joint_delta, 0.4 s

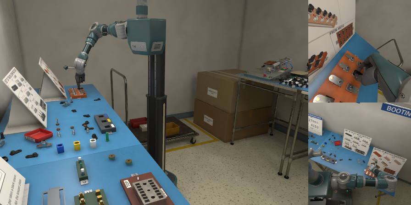R joints 74 98 -122 111 -135 74 -31, 210 -550 950, 1 1 -100, -43 -90 -1, 2, tips 16 35 125, 16 60 125, 7 45 63, -10 43 56, -22 41 51. Torso joints 880. Base. Camera 1176 1066 1389, -72 -62 -30, -65 76 1

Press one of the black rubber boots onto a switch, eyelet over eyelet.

R500500500500500500500508t500494500i499505500m500500501r500500499l501499501
